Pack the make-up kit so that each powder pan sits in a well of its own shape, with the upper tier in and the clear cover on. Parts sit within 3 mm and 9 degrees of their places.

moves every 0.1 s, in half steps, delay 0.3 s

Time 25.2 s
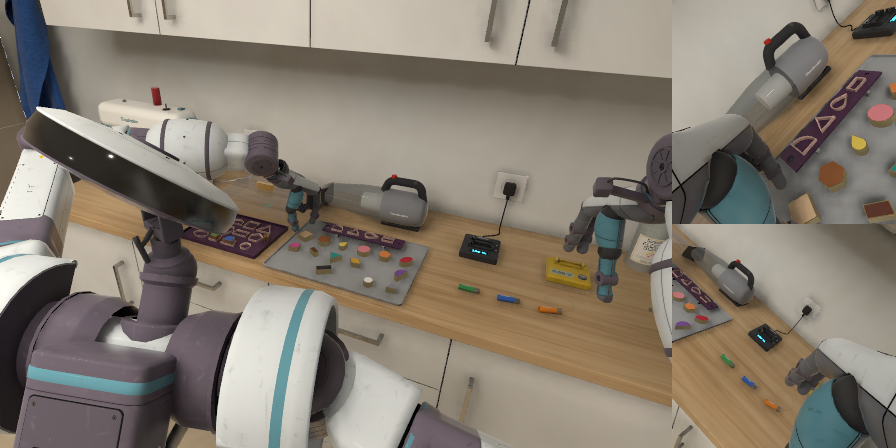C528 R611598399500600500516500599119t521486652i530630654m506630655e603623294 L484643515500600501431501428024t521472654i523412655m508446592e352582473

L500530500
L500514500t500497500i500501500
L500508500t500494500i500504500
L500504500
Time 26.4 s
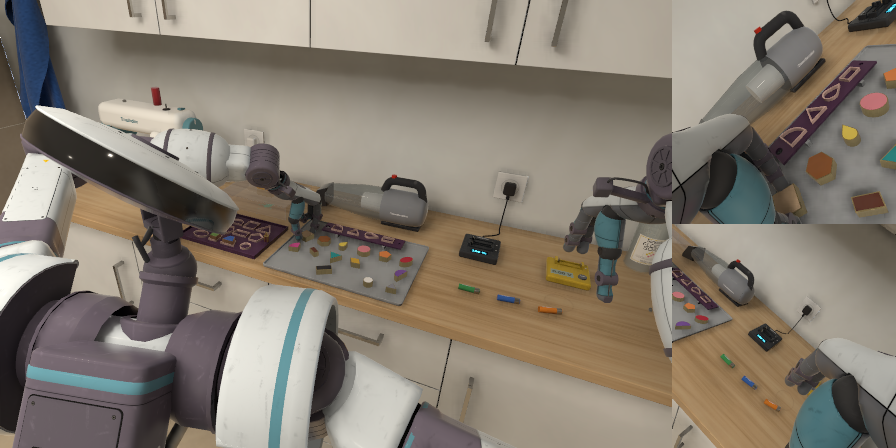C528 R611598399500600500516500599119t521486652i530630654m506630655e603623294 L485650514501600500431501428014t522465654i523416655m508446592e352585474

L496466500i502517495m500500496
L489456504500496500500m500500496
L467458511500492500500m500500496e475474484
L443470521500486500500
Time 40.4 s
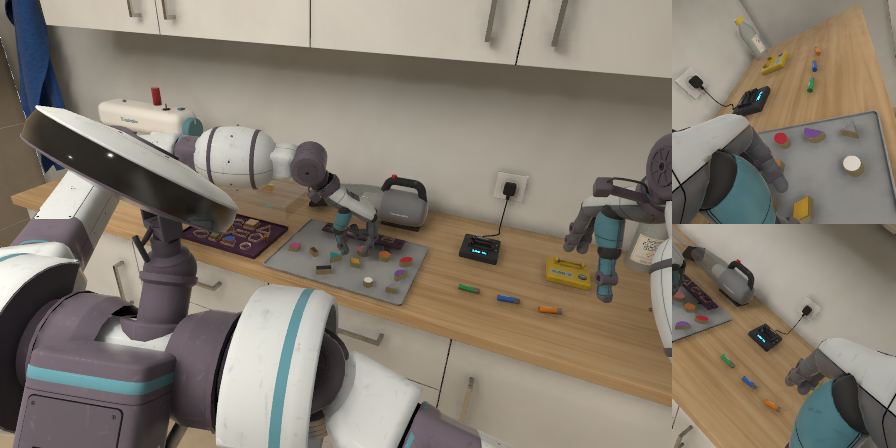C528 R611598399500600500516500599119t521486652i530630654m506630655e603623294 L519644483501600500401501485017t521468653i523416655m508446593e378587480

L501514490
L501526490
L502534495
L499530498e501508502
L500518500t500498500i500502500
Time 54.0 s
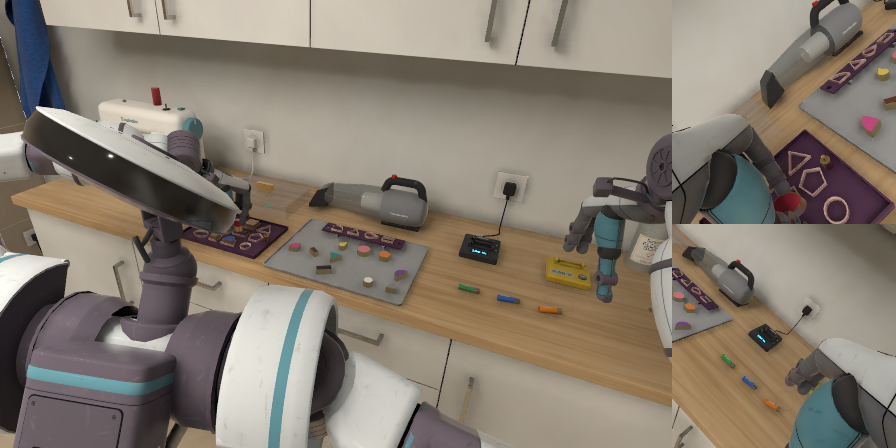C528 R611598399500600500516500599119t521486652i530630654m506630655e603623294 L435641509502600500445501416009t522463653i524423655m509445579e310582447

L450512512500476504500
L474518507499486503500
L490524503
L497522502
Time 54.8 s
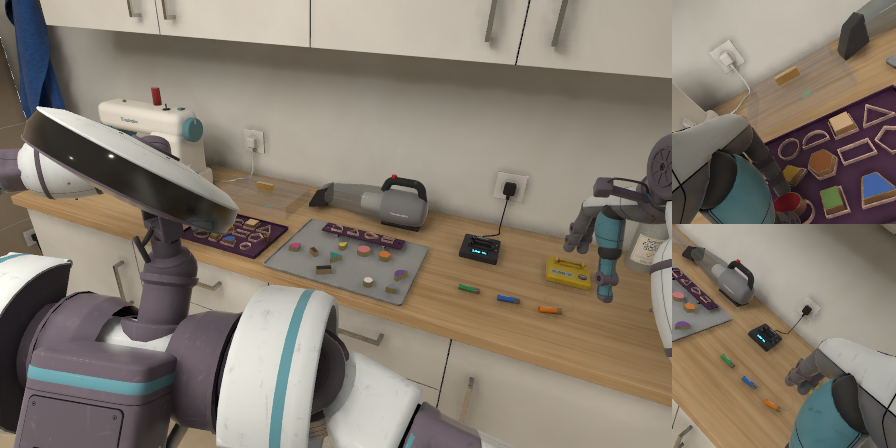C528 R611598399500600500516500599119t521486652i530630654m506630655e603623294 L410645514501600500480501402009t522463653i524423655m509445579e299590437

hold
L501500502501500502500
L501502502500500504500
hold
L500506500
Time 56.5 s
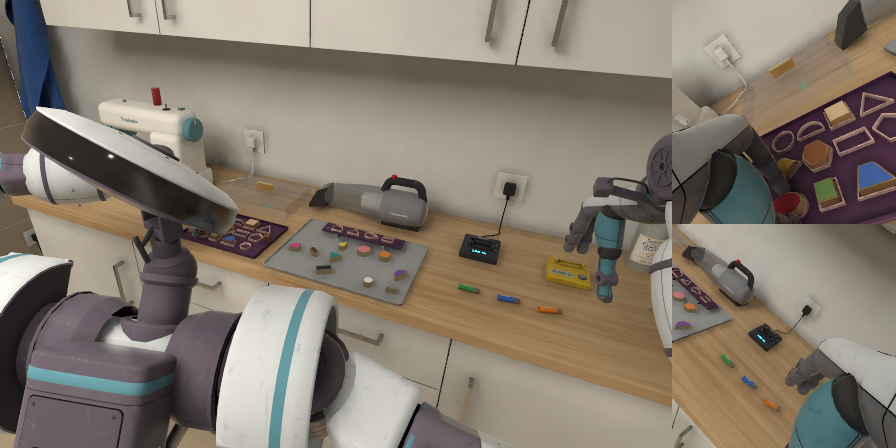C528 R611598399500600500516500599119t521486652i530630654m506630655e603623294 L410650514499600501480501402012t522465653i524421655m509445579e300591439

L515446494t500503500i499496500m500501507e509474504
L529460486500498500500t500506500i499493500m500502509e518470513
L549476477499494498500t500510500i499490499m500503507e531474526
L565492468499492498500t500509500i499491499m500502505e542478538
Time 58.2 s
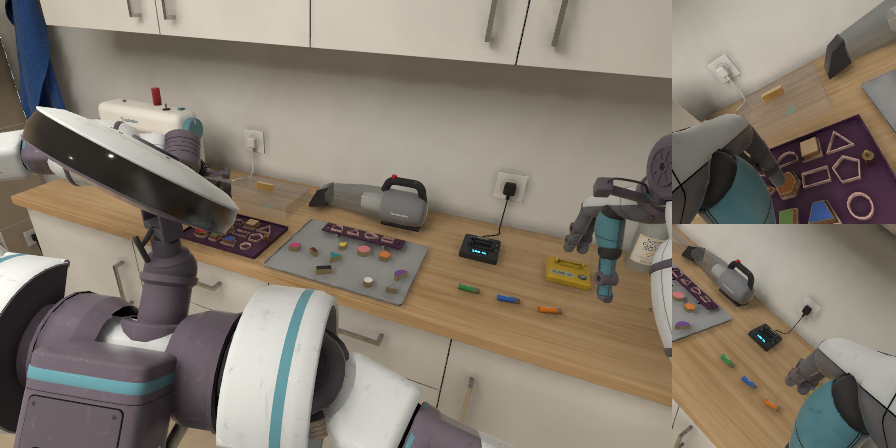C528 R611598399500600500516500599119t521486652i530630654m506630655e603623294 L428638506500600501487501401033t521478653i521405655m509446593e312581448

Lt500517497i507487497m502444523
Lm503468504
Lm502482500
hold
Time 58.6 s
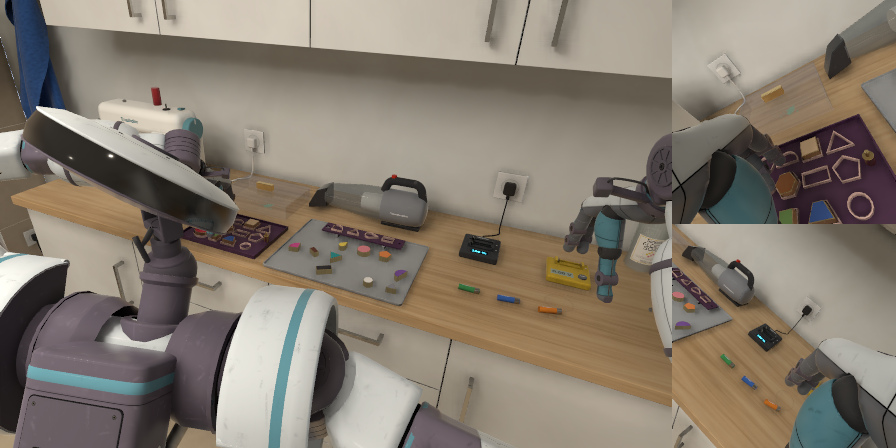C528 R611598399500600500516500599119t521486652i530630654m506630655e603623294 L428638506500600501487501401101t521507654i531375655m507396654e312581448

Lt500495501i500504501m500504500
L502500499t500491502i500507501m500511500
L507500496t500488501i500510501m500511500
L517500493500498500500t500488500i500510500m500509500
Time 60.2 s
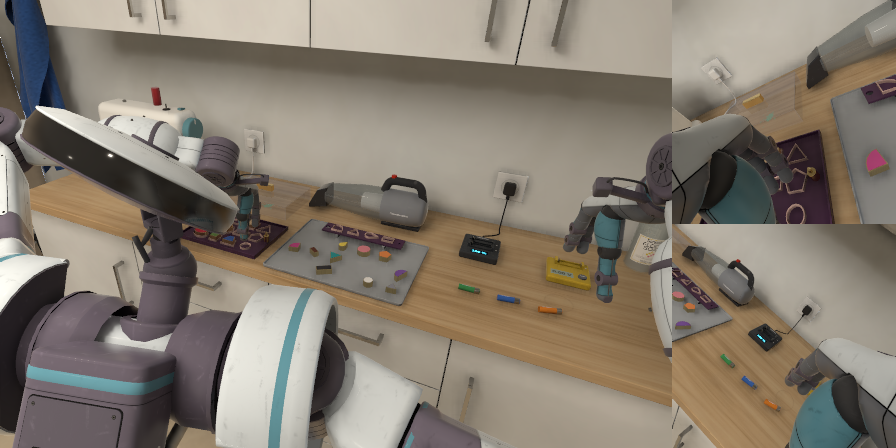C528 R611598399500600500516500599119t521486652i530630654m506630655e603623294 L450637495500600500496500400046t521476653i533409655m509412655e331574460

L553500475500494500500t501494498i500507498m500506498
L551500476500494500500t500499500i500502500m500501500
L551500476500496500500t500498500i500501500
L550500474500494500500t500493499i500502500m500502500e562482516
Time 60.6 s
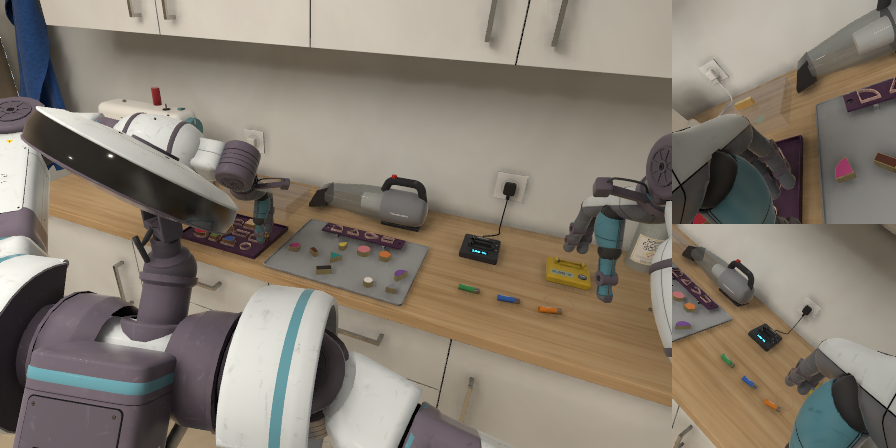C528 R611598399500600500516500599119t521486652i530630654m506630655e603623294 L460638490500600501500501400031t521469653i533417655m509418654e343569465

L552500473500494500500t500500501i500499500m500499500
L553500475500494500500t500498500i500501500m500501500
L551500476500494500500t500503501i500498501m500498501
L551500476500494500500i500499500e563488510
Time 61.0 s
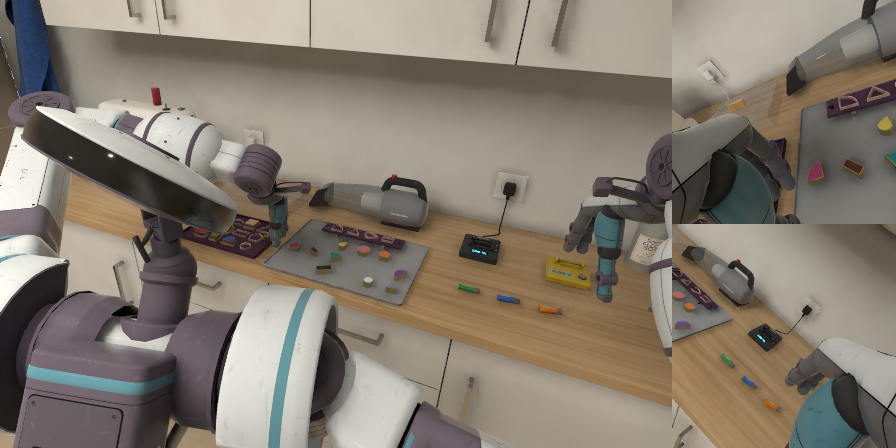C528 R611598399500600500516500599119t521486652i530630654m506630655e603623294 L469638486500600501504501400026t522466653i533419654m509419654e355567469

L551500476500494500500e564486508
L553500475500494500500m500499500e566488507
L552500473500494500500e567492506
L551500476500494500500e564490503
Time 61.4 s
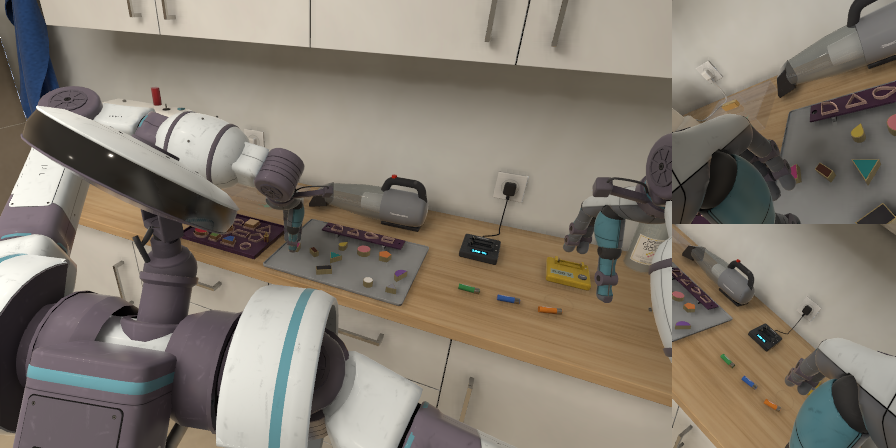C528 R611598399500600500516500599119t521486652i530630654m506630655e603623294 L481638480500600501509501400026t522465653i533419655m509419655e369565472

L547500478500494500500
L541500479
L534504483500496500500
L522512490
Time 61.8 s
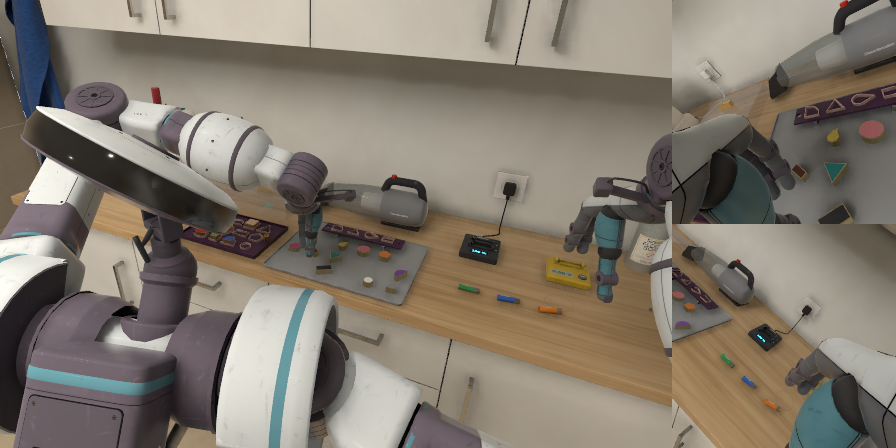C528 R611598399500600500516500599119t521486652i530630654m506630655e603623294 L491638475500600501513501401027t522466653i533418654m509418655e382563473

L513520495
L505524497
L502524499
L498518501
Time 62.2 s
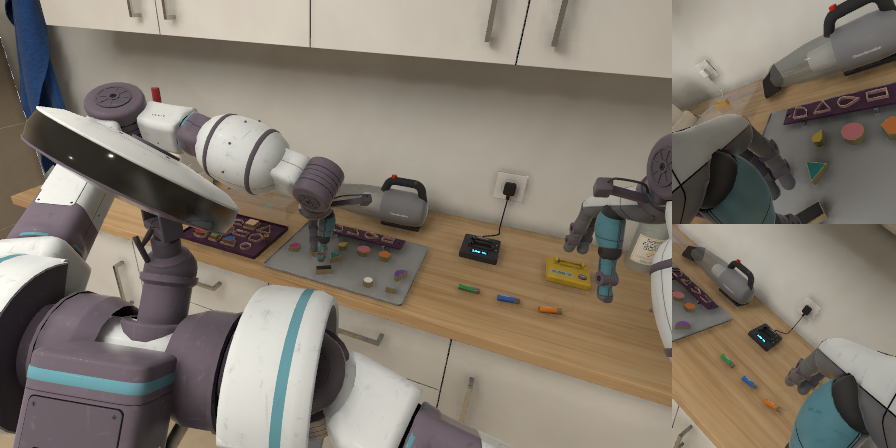C528 R611598399500600500516500599119t521486652i530630654m506630655e603623294 L497639472500600501516501401027t522466653i533418654m509418655e391563473

L498510501
L500504500
hold
L500500500
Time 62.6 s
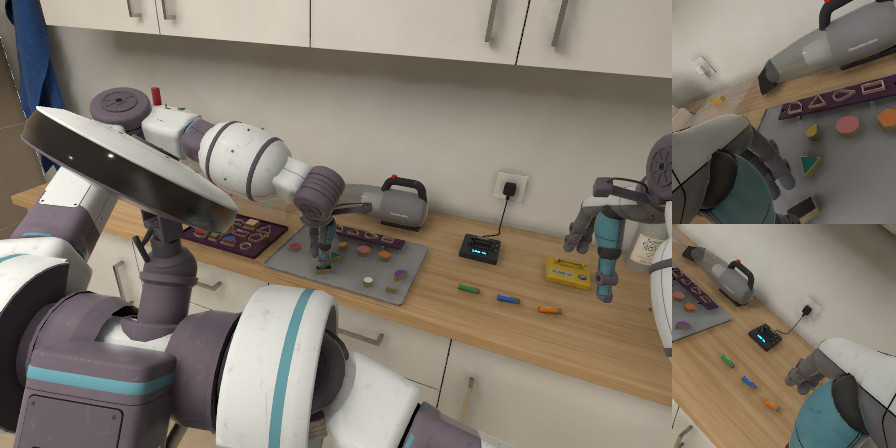C528 R611598399500600500516500599119t521486652i530630654m506630655e603623294 L497643472500600501515501401027t522466653i533418654m509418655e393565474

hold
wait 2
L507504501
L513512502
L511526503e514510504
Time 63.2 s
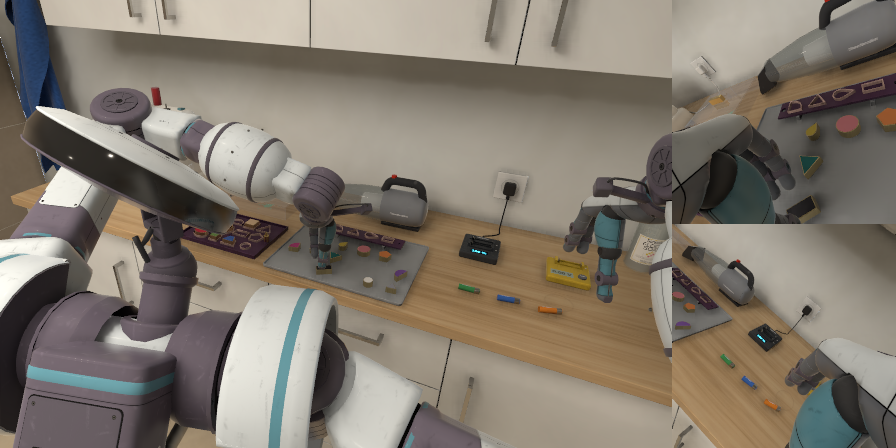C528 R611598399500600500516500599119t521486652i530630654m506630655e603623294 L497644472500600501515501401027t522466653i533418654m509418655e393565474

L505534502e509510504
L502528499
L501516497t500498500i500501500m500502500
L500508500t500495500i500504500m500506500
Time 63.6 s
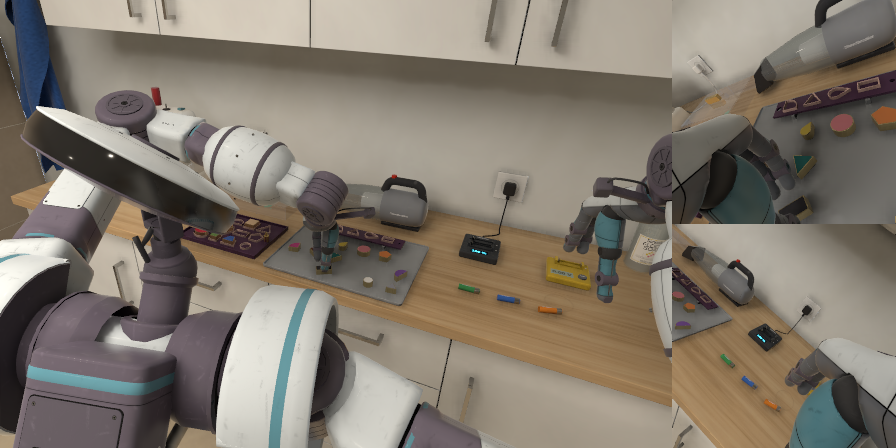C528 R611598399500600500516500599119t521486652i530630654m506630655e603623294 L499646472500600501516501401027t522466653i533418654m509418655e395567475

hold
Lt500495500i500504500m500506500
Lt500496500i500504500m500506500
Lt500496500i500504500m500506499
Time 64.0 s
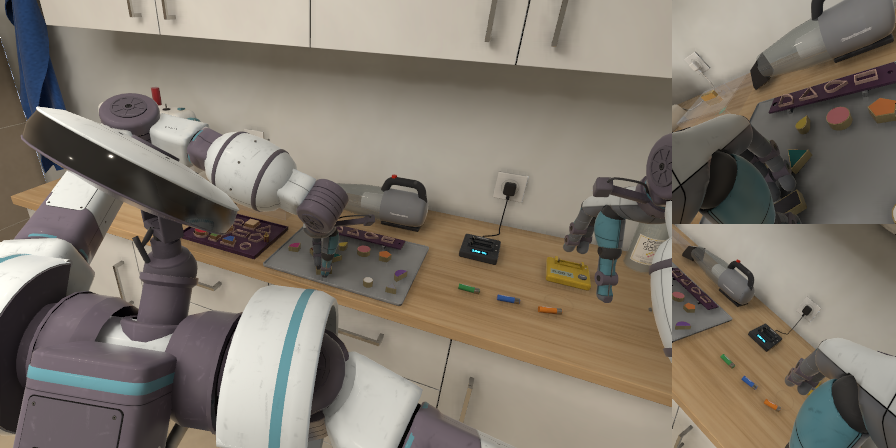C528 R611598399500600500516500599119t521486652i530630654m506630655e603623294 L499650472500600501515501401022t522463653i533421654m509422655e396568475

Lt500501500i500504500m500500499
Lt500495498i500501499m500503498
Lt501488496i499503498m500506497
L500494500t501481494i499505498m499509497
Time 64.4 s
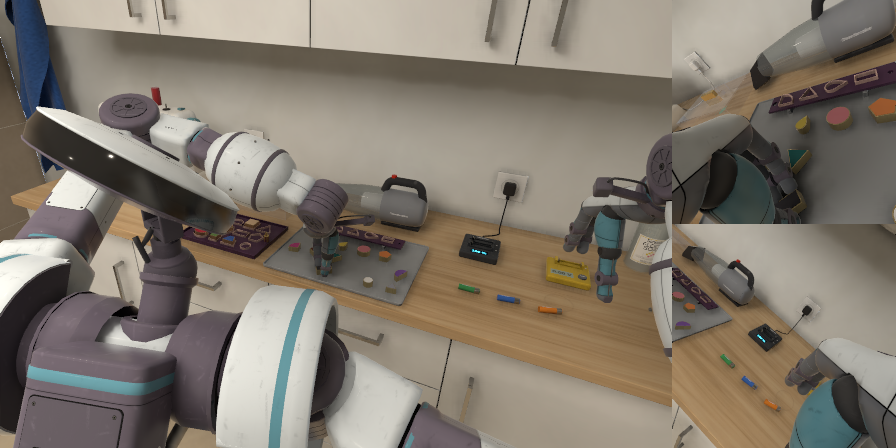C528 R611598399500600500516500599119t521486652i530630654m506630655e603623294 L499650472500600501515501401015t522461654i534424655m509426655e396568475

L500482500t501482495i499507498
L497464502
L488452507500502500500m500509496
L467458523500508500500e443480493
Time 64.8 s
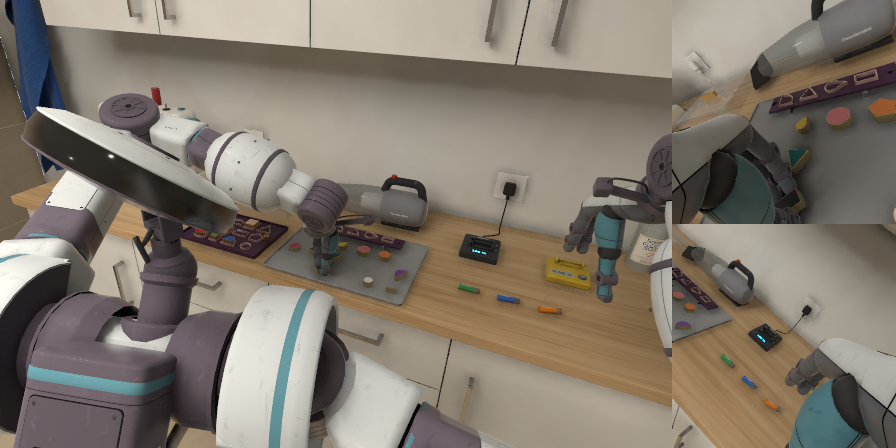C528 R611598399500600500516500599119t521486652i530630654m506630655e603623294 L499650472500600501515501401013t522459653i533424654m509426655e396568475

L443472541500516500500e411490492
L419488559499522498500e373508493
L399496570499526498500e351522487
L391500579500528500500e341528479
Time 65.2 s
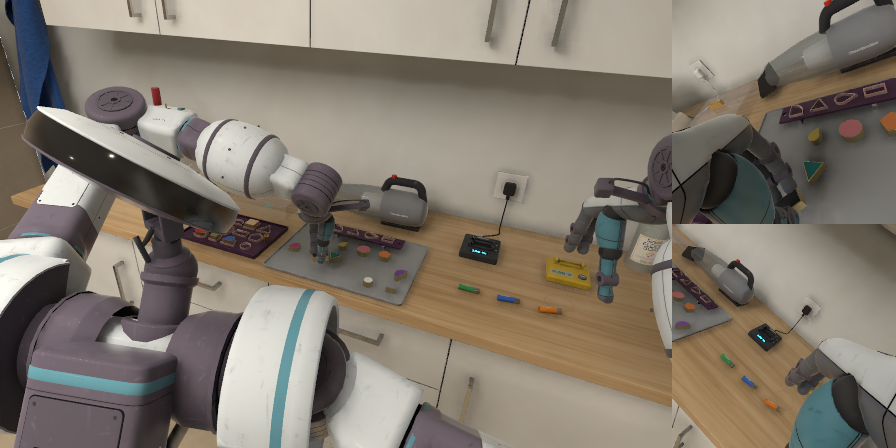C528 R612598399500600500516500599119t521486652i530630654m506630655e603623294 L495642475500600501512501401013t522459653i534424654m510426655e390565474

L390500578500530500500e343536469
L390500578500530500500e348544461
L390500578499530498500e356544452
L393500578499528498500e370544449
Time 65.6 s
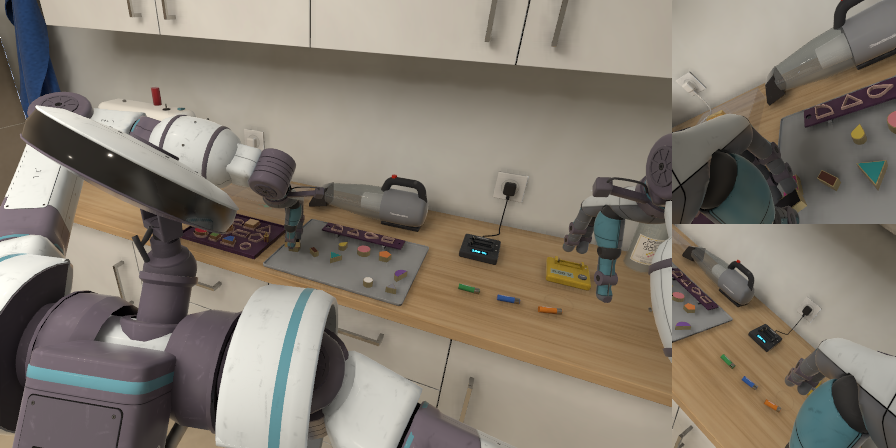C528 R611598399500600500516500599119t521486652i530630654m506630655e603623294 L475641490500600501493501400013t522459653i534424654m510426655e363568472

L395498575502528499500e385540445
L409500567502524499500e406538452
L423502555502520499500e428528458
L450512537500514500500
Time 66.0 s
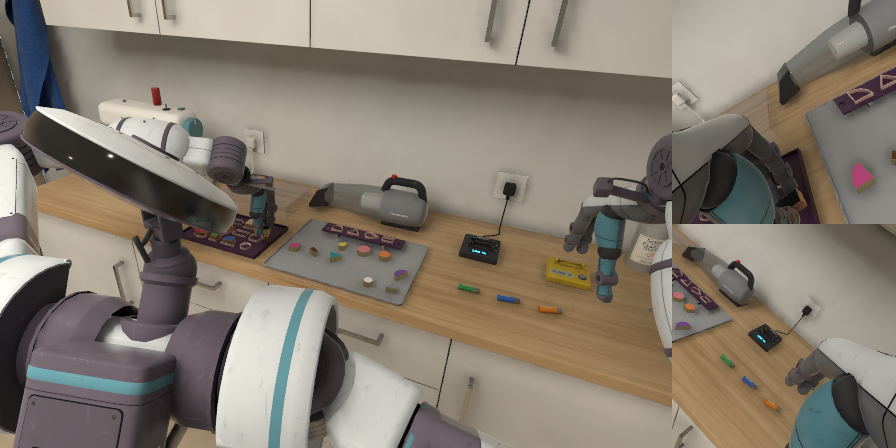C528 R611598399500600500516500599119t521486652i530630654m506630655e603623294 L454641506500600500473500404013t522459653i534424654m510426655e334576463

L472518523500508500500
L489526509
L497524504
L500518500
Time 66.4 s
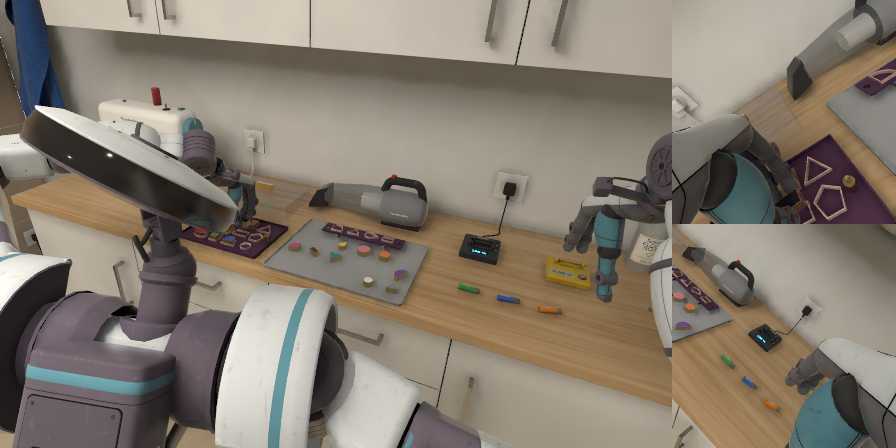C528 R611598399500600500516500599119t521486652i530630654m506630655e603623294 L440641515500600501461501408013t522459653i534424654m510426655e319582455

L500510500
hold
hold
hold
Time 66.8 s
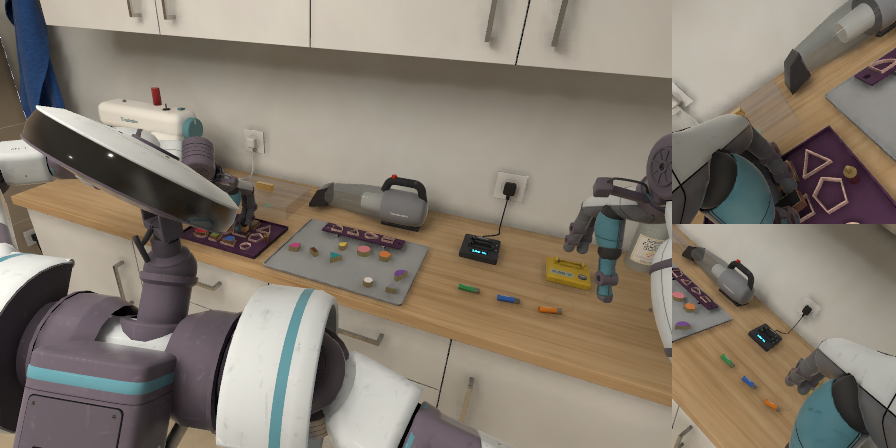C528 R611598399500600500516500599119t521486652i530630654m506630655e603623294 L439646516500600500460500408013t522459653i534424654m510426655e318585455

L500500500502504499500
L499500498504508500500
L499500498504510500500
L499500498504510500500
hold
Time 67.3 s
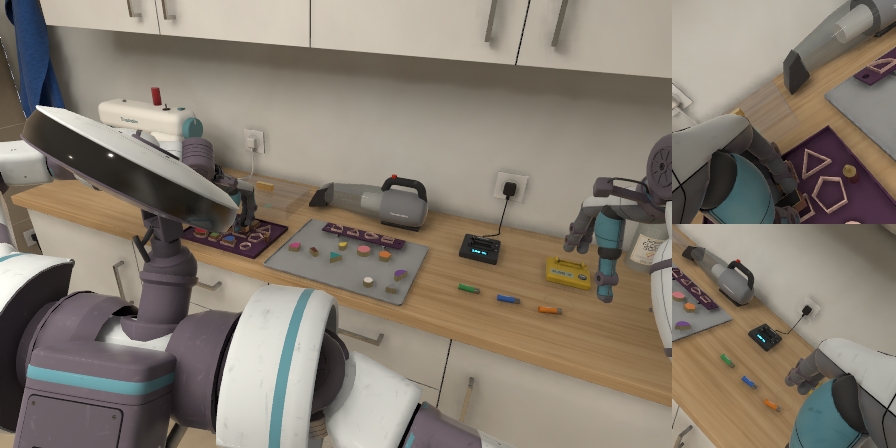C528 R611598399500600500516500599119t521486652i530630654m506630655e603623294 L439646516501600501459501409013t522459653i534424654m510426655e317585455

L499504498
L500512500500502500500
L500518500
L500516500
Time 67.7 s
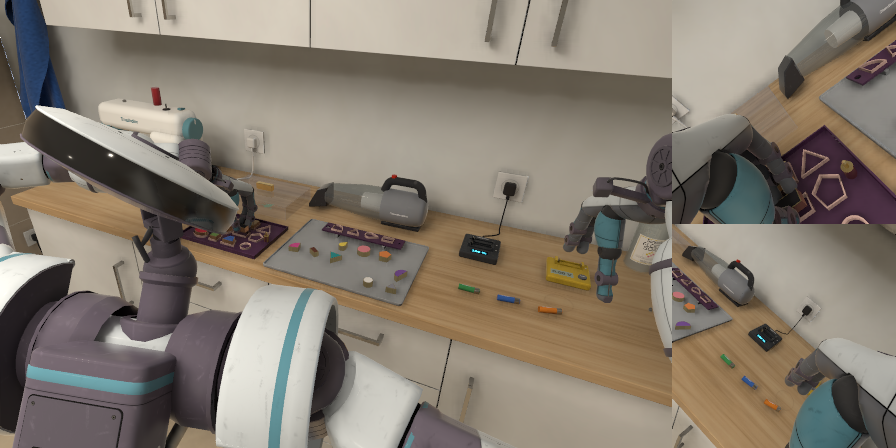C528 R611598399500600500516500599119t521486652i530630654m506630655e603623294 L439646516501600504454504411013t522459653i534424654m510426655e316587453

L502508499t501488496i499506498m499507497
L502504499t500496499i500502499m500502499
L500504500t500501500i500499500m500499500
hold
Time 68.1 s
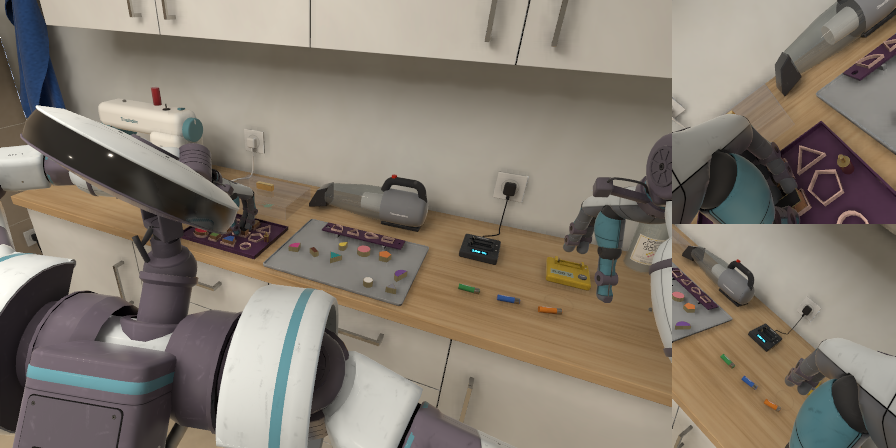C528 R611598399500600500516500599119t521486652i530630654m506630655e603623294 L439649516501600504453504412013t522459653i534424654m510426655e316588454

Li500499500m500498500
L500496500t500500499i500499500e502492499
L500486500t500502500i500497500m500495501e501488497
L506468499t500504500i500496500m500495501e506478499
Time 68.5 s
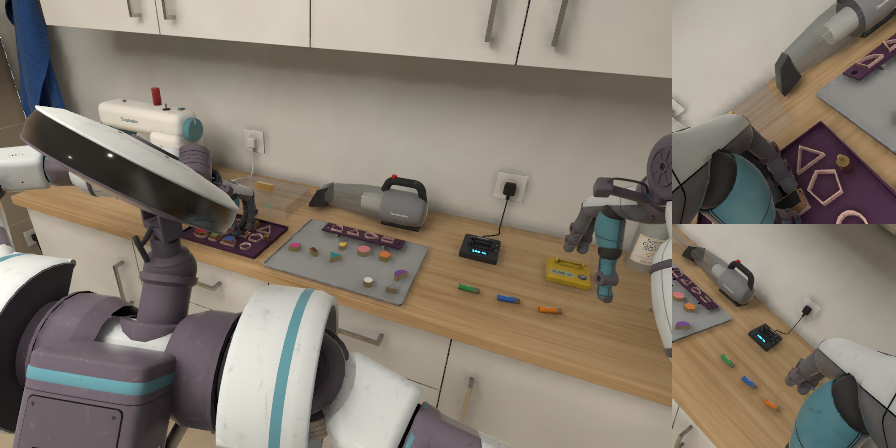C528 R611598399500600500516500599119t521486652i530630654m506630655e603623294 L439649516501600504453504412016t522461653i534423654m510426654e316588454

L514458497500502500500t500502500i500498500m500497500
L539462492500508500500t499504500i500495500m500494500
L566480486498514501500t499507500i500492500m500492499
L597494480498520501500t499509500i500490500m500490500e568480544
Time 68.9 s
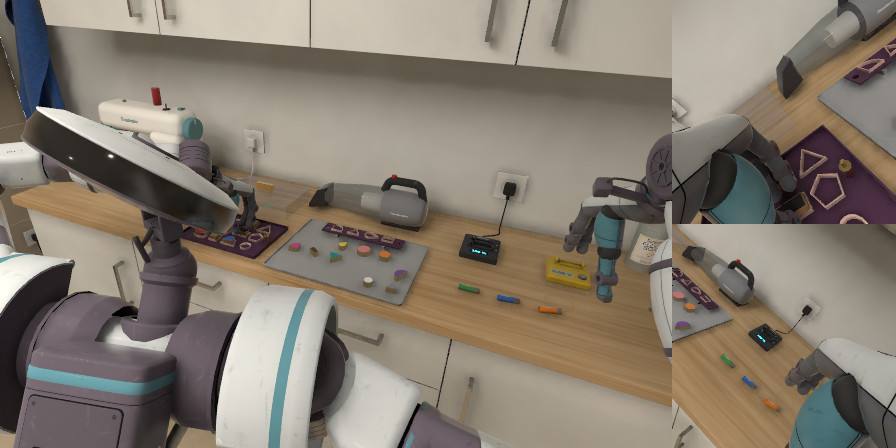C528 R611598399500600500516500599119t521486652i530630654m506630655e603623294 L440645516501600504453504412023t522463653i534420654m510421655e316586453

L618498478498524501500e584480552
L629500473498526501500t500504500i500498500m499497500e595484555
L633500471498526501500e597494554
L630500471499526498500e603494548
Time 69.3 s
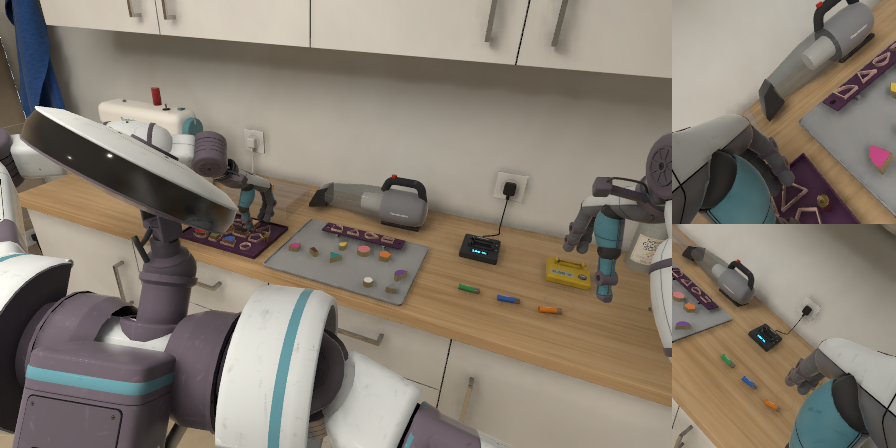C528 R611598399500600500516500599119t521486652i530630654m506630655e603623294 L454641513501600503444503417039t521471653i534411654m510412654e324582459

L631500472499528498500e602498544
L631500472499528498500e607498539
L631500472499528498500e609502535
L629500472499526498500e608502529
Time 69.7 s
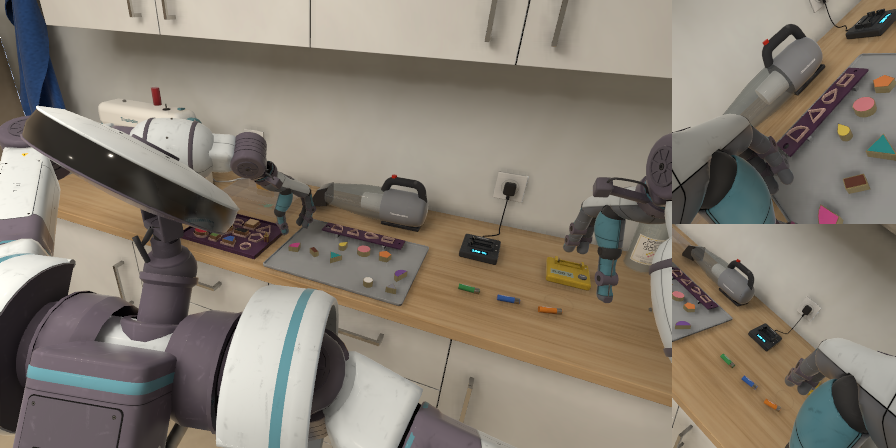C528 R611598399500600500516500599119t521486652i530630654m506630655e603623294 L481641507500600502429501429042t521473653i534411654m509411654e345580469

L625498474499526498500e608508525
L611500477499522498500e598510519
L590502481499518498500e579514513
L559502487501512497500e552510507
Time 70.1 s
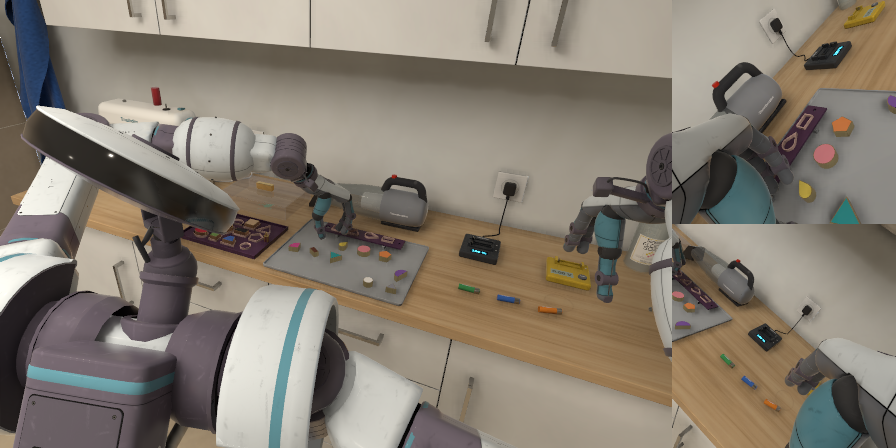C528 R611598399500600500516500599119t521486652i530630654m506630655e603623294 L507641501500600500417500444042t521473653i534411654m509411654e367579476

L533504493501508497500e527506503
L512504498e508506502
L503506498
L500508500
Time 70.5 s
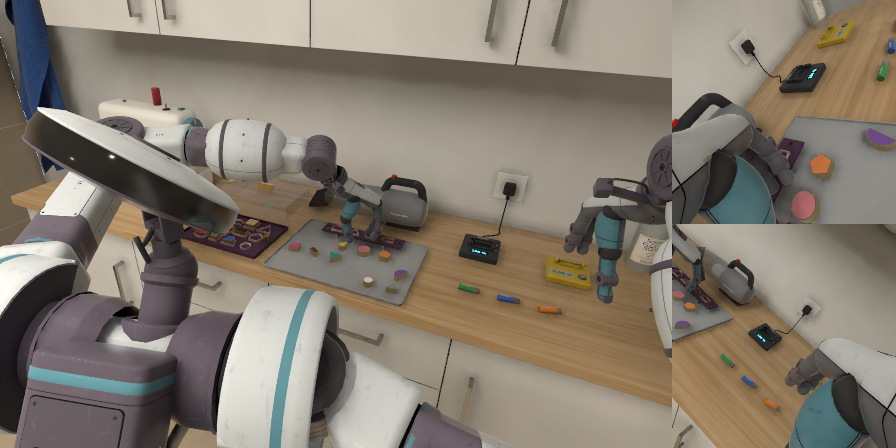C528 R611598399500600500516500599119t521486652i530630654m506630655e603623294 L523642497500600500411500454042t521473653i534411654m509411654e384581479

L498506501
hold
hold
hold
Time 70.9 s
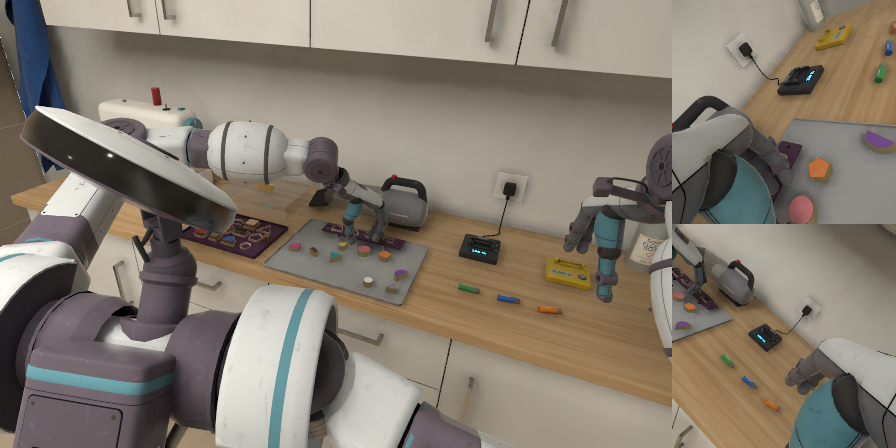C528 R611598399500600500516500599119t521486652i530630654m506630655e603623294 L525643497501600500411501455042t521473653i534411654m509411654e385582480

hold
L504506495501500502500
L507514492
L507526492
L503532496
L499528498
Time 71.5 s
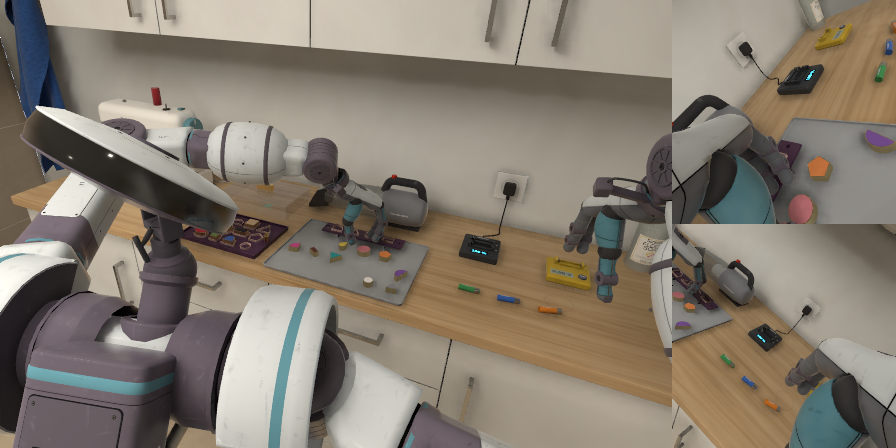C528 R611598399500600500516500599119t521486652i530630654m506630655e603623294 L525643497501600500411501455042t521473653i534411654m509411654e385582480

L500516500t500498500m500501500
L500508500t500495500i500504500m500505500
L500504500t500495500
Lt500496500m500505500
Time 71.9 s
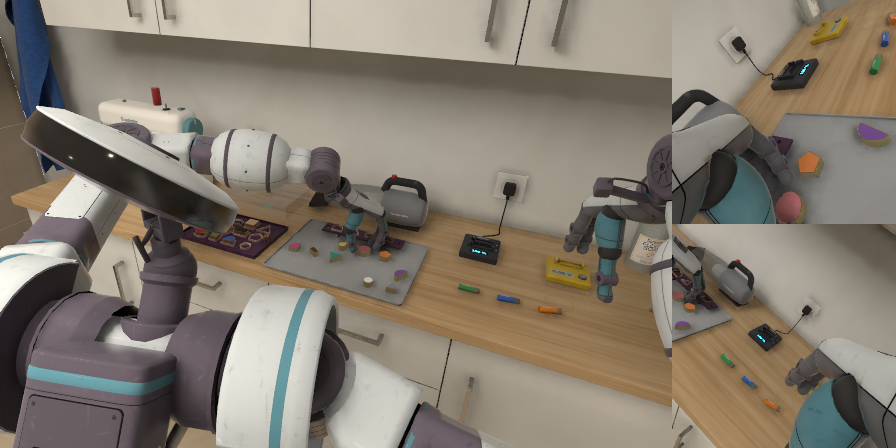C528 R611598399500600500516500599119t521486652i530630654m506630655e603623294 L526649495500600500411500455042t521473653i534411654m509411654e387585480

Lt500496500i500503500m500505500
Li500503500m500505500
Lt500501500i500503500m501500500
Li500504501m500499500
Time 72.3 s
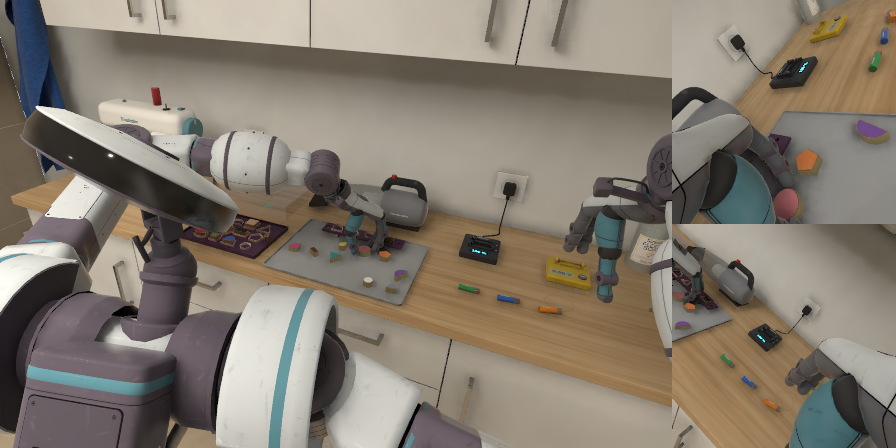C528 R611598399500600500516500599119t521486652i530630654m506630655e603623294 L526650495500600500411500455033t521468653i534415654m509416654e386586481

Lt500497499i500499500m500502499
L500494500t501489498i499502499m500506498e501488497
L500484500t501488498
L497464502t501488498i499504499m500506498
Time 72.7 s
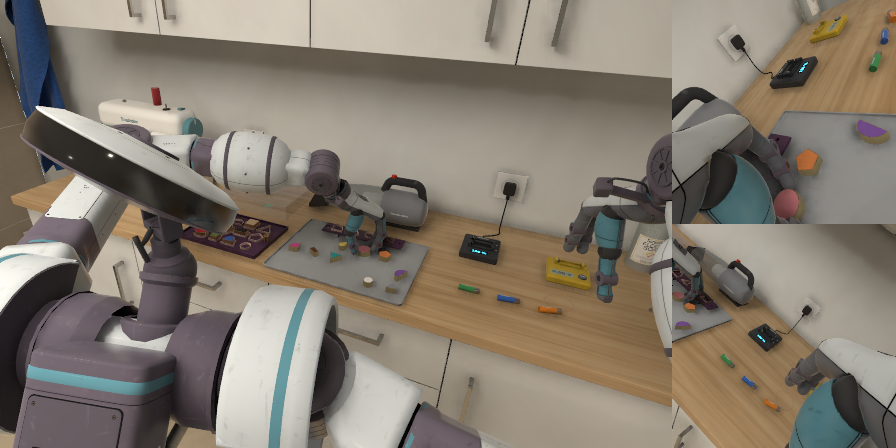C528 R611598399500600500516500599119t521486652i530630654m506630655e603623294 L526650496500600500411500455032t521469653i534418655m509417655e386586481

L489456504i500505499
L465458515t501489497m499507498
L440472524e443492493
L410488536t501487497i499506499e412502490
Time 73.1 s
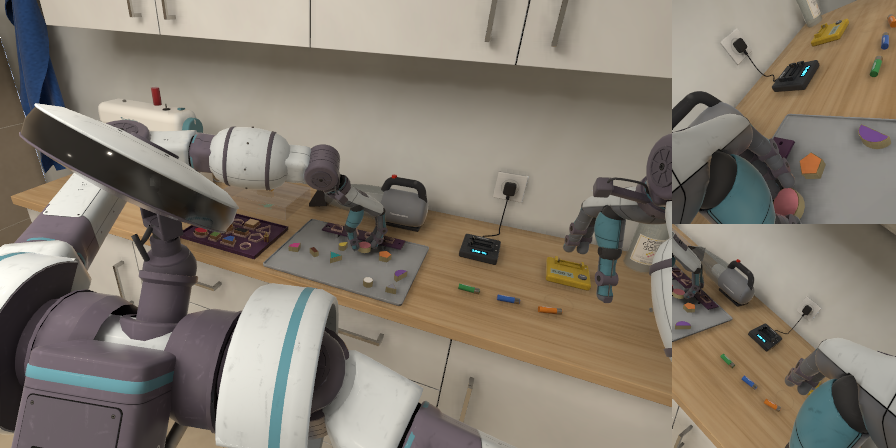C528 R611598399500600500516500599119t521486652i530630654m506630655e603622294 L525646496500600500411500455028t522466653i533417654m509418654e386583480

L389496544500502500500m500507498e398508486
L379498550e392518483
L376498549t500485496i499507498m500508497e392522478
L376504549498502501500t501484496i499508498m500509497e396524474
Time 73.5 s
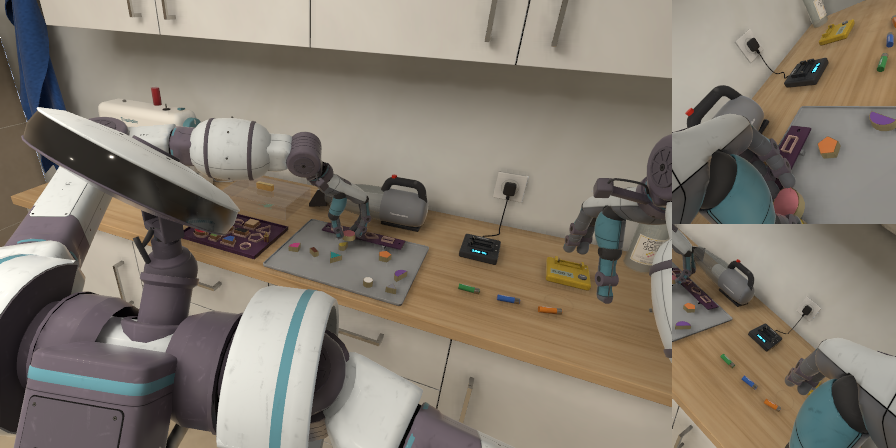C528 R611598399500600500516500599119t521486652i530630654m506630655e603623294 L512641501500600501411501455028t522466653i534417654m509419654e376582479

L377500550e397520468
L377502550498502501500i499507498e408520467
L378496552e411518463
L377500550e418526464
